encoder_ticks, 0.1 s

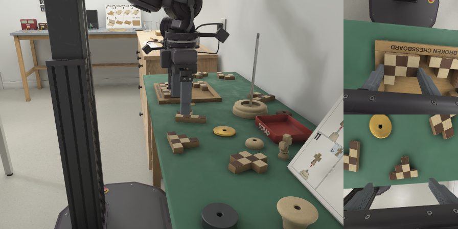R joints -39 -7 33 111 -44 -68 12, 184 -342 112, 0 0 -100, 0 -100 0, 110. L joints 23 16 -88 79 -44 -56 -53, 216 -4 33, 0 0 -100, 0 100 0, 64. Torso joints 946. Base. Camera 73 -962 325, 13 92 -37, 99 -14 0
1607,1964,2423,3311,1544,1269,2180,110,2309,2235,1045,2952,1545,1415,1441,64,946,0,0,2048

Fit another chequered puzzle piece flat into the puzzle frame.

1607,1964,2423,3311,1544,1269,2180,110,2310,2231,1038,2943,1556,1422,1435,52,946,0,0,2048
